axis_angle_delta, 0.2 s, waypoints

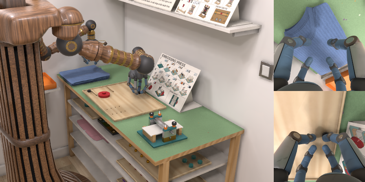R 721 7 37, 1 0 -100, 59 -81 1, 33, tips 0 -27 179, 25 1 178, 0 26 179, -26 0 178. L 665 508 136, 0 0 -100, 0 -100 0, 70, tips 0 45 179, 45 0 179, 0 -45 179, -45 0 179. Base. Camera -705 -1751 1030, 57 71 -40, 78 -62 1

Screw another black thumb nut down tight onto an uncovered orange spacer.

right position: -0.2 0.0 -0.2; rotation: -0.28 0.93 0.23 0.6; gripper: 3.3; thumb: 0.0 0.0 0.0; index: 0.9 -0.4 0.4; middle: 0.1 0.0 0.0; ring: 0.0 0.0 0.0
left position: 0.0 0.0 0.0; rotation: 1.00 0.05 -0.02 0.1; gripper: 7.0; thumb: 0.0 0.0 0.0; index: 0.0 0.0 0.0; middle: 0.0 0.0 0.0; ring: 0.0 0.0 0.0
base: 0.0 0.0 0.0
